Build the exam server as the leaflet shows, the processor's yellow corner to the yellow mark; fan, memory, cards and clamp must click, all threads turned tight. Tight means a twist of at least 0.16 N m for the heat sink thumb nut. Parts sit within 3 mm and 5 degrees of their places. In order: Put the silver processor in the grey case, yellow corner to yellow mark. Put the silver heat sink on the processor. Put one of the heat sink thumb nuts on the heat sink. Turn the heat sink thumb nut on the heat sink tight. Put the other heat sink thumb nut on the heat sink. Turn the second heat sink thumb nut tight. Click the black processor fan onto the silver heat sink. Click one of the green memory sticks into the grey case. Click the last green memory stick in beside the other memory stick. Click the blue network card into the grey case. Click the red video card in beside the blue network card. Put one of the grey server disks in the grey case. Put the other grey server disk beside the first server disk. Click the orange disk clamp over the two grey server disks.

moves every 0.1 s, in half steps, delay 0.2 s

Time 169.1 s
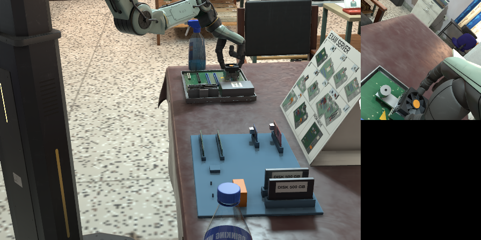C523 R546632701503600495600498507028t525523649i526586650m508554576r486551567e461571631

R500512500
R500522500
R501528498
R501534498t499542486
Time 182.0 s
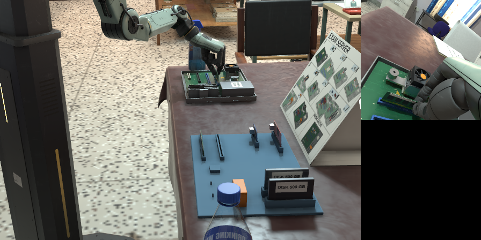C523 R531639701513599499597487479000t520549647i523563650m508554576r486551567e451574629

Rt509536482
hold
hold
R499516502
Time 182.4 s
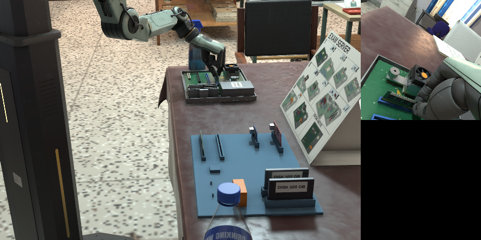C523 R531639701513599500597487479000t519549647i523563650m508554576r486551567e451574629

R499526502
R499530502
R499532502t505535482
hold
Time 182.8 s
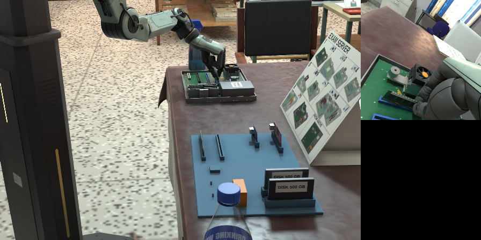C523 R531641701514599500597486479000t519549647i523563650m508554576r486551567e452574630

hold
R498518499
R498510499
R498502499
R498496499
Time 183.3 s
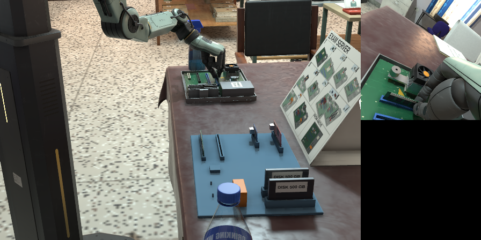C523 R531641701514599500597487479000t518549647i522563650m508554576r486551567e451574630

R498496499
hold
hold
R500500500t502519492i503480491
R500502500t499500500i500499500
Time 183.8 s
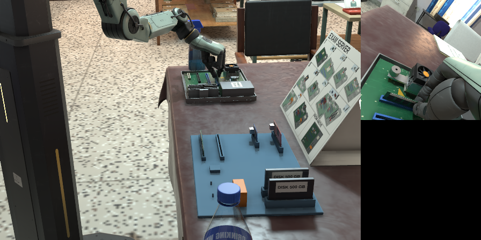C523 R531641701513599499597487479000t519549647i523563650m508554576r486551567e451574629

Rt499499500i498501500
hold
Rt500500499i498500499
R499502497t501499500i499501500
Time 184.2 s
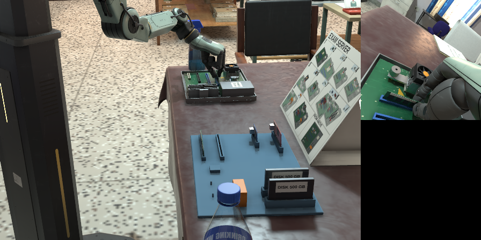C523 R531641701513599500597487479000t518547648i524565650m508554576r486551567e451574630

Rt501495500i498505499m500500501r500500501
Rt501494501i498506500m500501504r500498506
Ri498506500m500498508r500499506
Ri498507501m500499505r500499506
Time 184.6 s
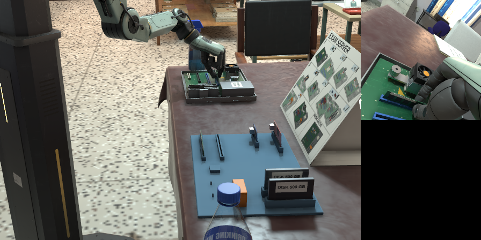C523 R531641701513599500597487479000t519544647i522567649m508554577r486551568e451574629

R503496499i498507501m500499507r500499506
R504476498m500500506r500499505
R506452494t500499501i498508501m500499505r500499504
R515436478m500500503
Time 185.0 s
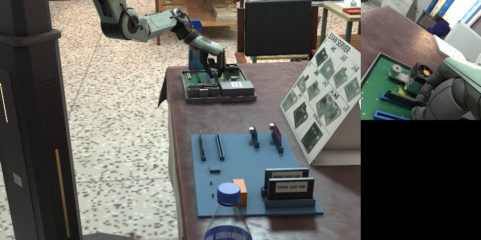C523 R530639701514599499597487479002t519541648i521571650m508553586r486549578e451575629

R520430456
R524440432i500499500
R527454417i500497500
R527468407i500496500
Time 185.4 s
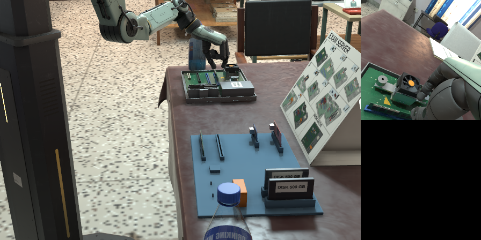C523 R534626694513599500597487479006t519540649i520577650m508553589r486548579e450578622

R523476402498502499500i500497500
R518484401
R517490400
R511494399501502498500
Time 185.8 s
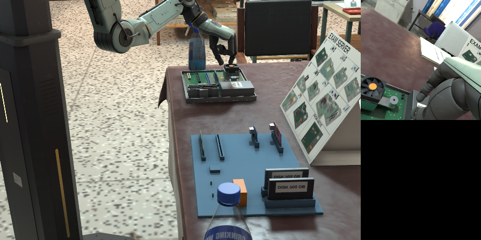C523 R539620673513599500597487479004t519540649i521573651m508553589r486548579e446582609

R508498399
R502500400
R501502399498502499500
R496506398
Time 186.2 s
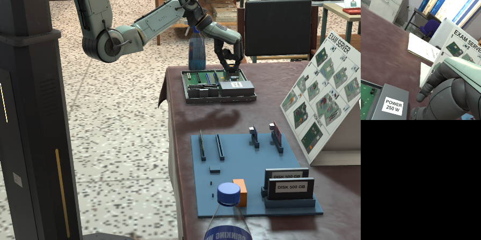C523 R541619651514599501597487478004t519540649i521573651m508553589r486548579e438584597

R492508401
R488508400
R485510401
R482512401499502497500
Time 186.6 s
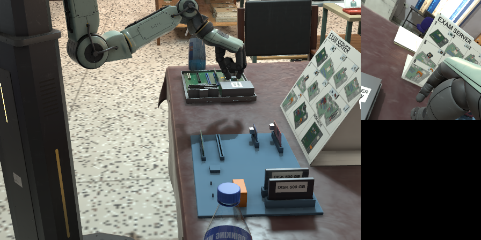C523 R540620625514599500596487477004t519540649i521573651m508553589r486548579e427585589

R478512403
R476512404498502499500
R473514404
R474514417498502499500
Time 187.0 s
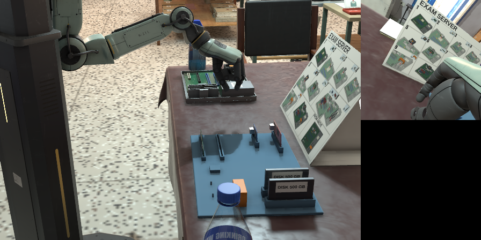C523 R535623603515599501596486477004t519540649i521573651m508553589r486548579e414583587

R484510456
hold
R500500500
hold
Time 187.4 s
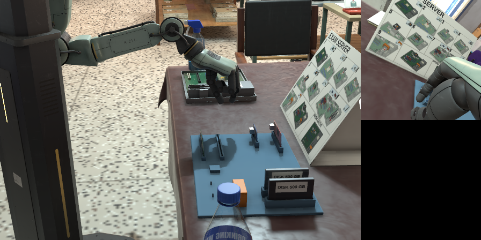C523 R531625592515599501596485476004t519540649i521573651m508553589r486548579e407582589

hold
hold
hold
hold
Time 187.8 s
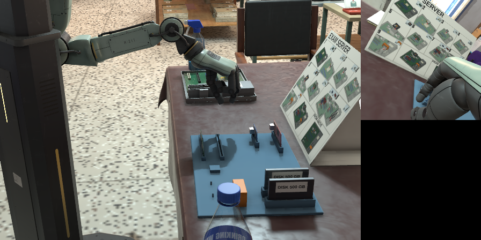C523 R531625592515599500596485476004t519540649i521573651m508553589r486548579e407582589

hold
Rt500503500i500497500
Rt500506500i501494500
Rt500506500i501493500
Rt500506500i501493500
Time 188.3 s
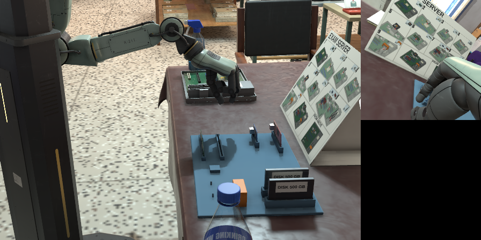C523 R531625592515599500596485476000t519543649i522569651m508553589r486548579e407582589

Rt500506500i500494500
Rt501511496i502489496m500500499r500500499
Rt503524490i505476490m500500496r500500497
Rt504529487i506471487r500500496
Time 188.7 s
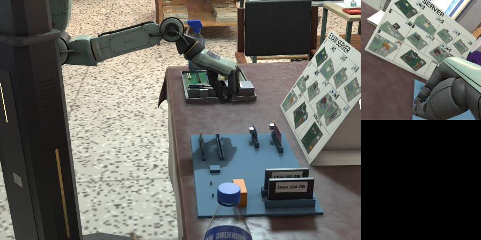C523 R531625592515599500596485476000t519549649i522563650m508553589r486548579e407582589

Rt502520492i504479492m500500496
R499500497t502515494i503485494m500500497r500500497
R503500478t502508496i502492497m500500499r500500499
R506502456t501496499i500504500m500500503r500500503
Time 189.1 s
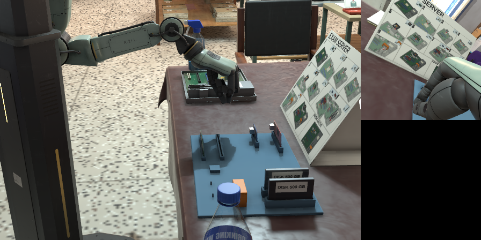C523 R531625592515599500596485476000t519549648i522562650m508553584r486548575e407582589

R508502435t500489500i498513501m500500506r500500505
R507502422500502500500t500489500i499513501
R503504417r500500502
R497506418i500503500
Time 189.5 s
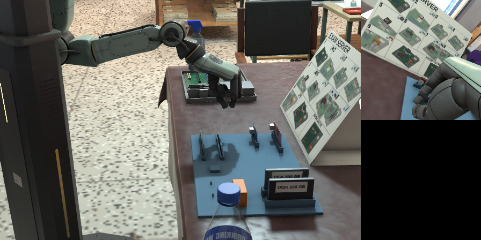C523 R533625578515599500596486475003t519540648i522572651m508553589r486548579e409583593

R480510429t500500501i499500500
R461514440498502499500
R444518458i499499499
R434520472t500501500i500499499
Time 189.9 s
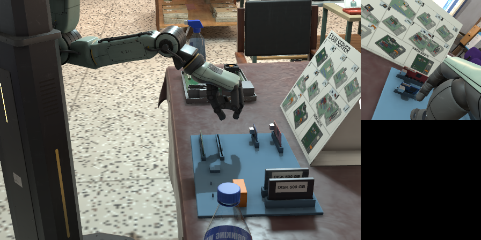C523 R529627562515599501596485475007t519538649i521575651m508553590r486548579e410583598

R435520482
R441520487500500500500
R461524490
R480526494
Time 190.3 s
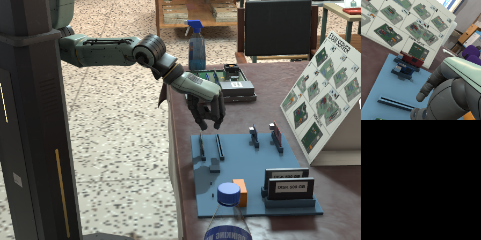C523 R514632558516599501596485475006t519538649i521574650m508553590r486548579e403580607

R492518497
hold
hold
Rt501501500
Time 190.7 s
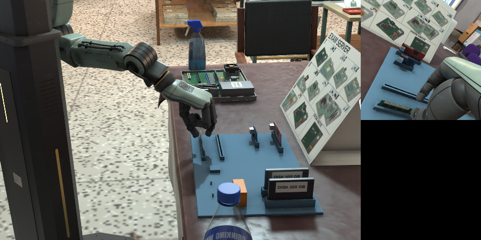C523 R512635557516599501596485475006t519538649i521574650m508553590r486548579e403579609

R502502501
R502514501t500501500
R500526500
R500528500
R500522500
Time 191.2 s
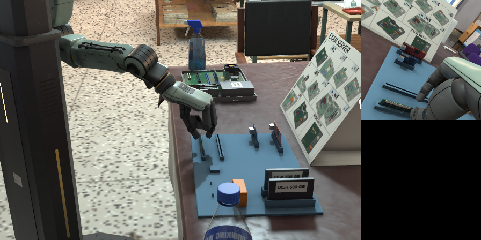C523 R512638557516599500596485475005t519539649i521574650m508553590r486548579e403580609

R498512499
R498504499
hold
Rt500501500
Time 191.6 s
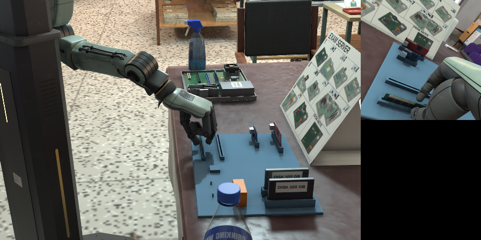C523 R512642557516599501596485475005t519539649i521574650m508553590r486548579e403580609

Rt500505500i500496500
hold
Rt500505500i500496500
Rt500504500i501496500
Rt500504500i501496500
Rt500504500i501495500
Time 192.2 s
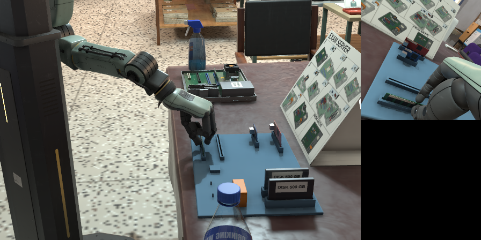C523 R512642557516599500596485475000t519545649i521570650m508553590r486548579e403580609

Rt500499500i500495500
Rt500501499i500499499
Rt502516494i503485494m500500498r500500498
Rt504532486i505473486m500499496r500500496
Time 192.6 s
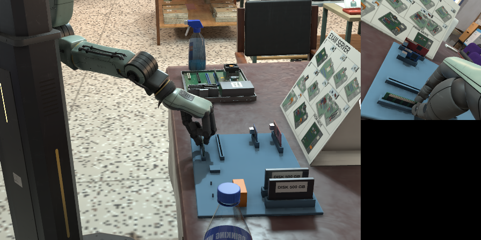C523 R512641557516599500596485475000t519546649i522566651m508553590r486548579e403580609

Rt505540479i507464479
Rt505539480m500500496r500500496
Rm500500496r500500497
Rt507537481m500500496r500500497
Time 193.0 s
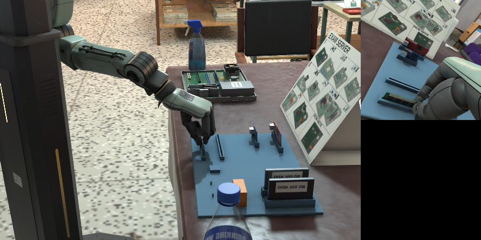C523 R512642557516599501596485475000t519549648i523564649m508552585r486548575e403580609

Rm500500496r500501497
hold
Rm500500496r500501497
hold
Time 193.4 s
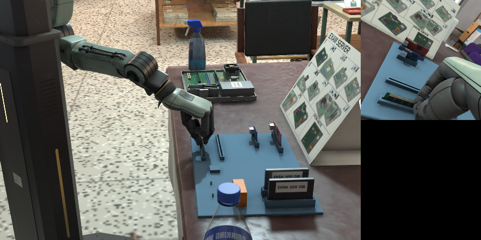C523 R512642557516599501596485475000t519549648i523564649m508552581r486549572e403580609

Rm500501497r500501497
hold
R503500499
R503502499m500501499r500502499
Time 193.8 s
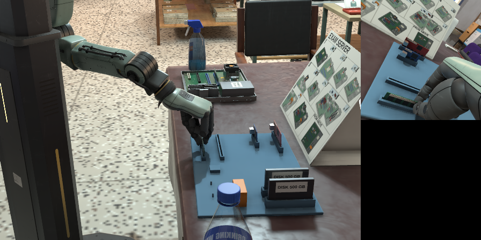C523 R512642557516599501596485475000t519549648i523564649m508553577r486550568e403580609

hold
hold
R502480501
R503460502
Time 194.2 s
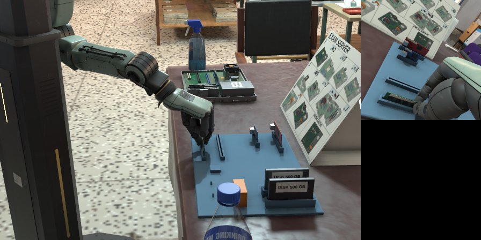C523 R512642557516599500596485475000t519549648i523564649m508554576r486552567e403580609

R514442514
R526432530
R537436545
R546448557
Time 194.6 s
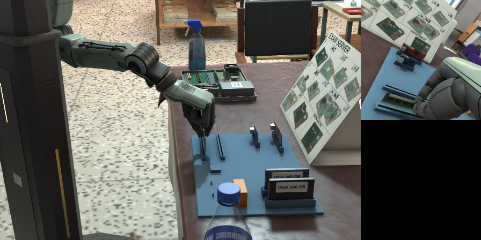C523 R515630560516599500596485475000t519550648i523564649m508554576r486552567e402580606

R549458567
R547466570
R545474573
R544478578t508537481
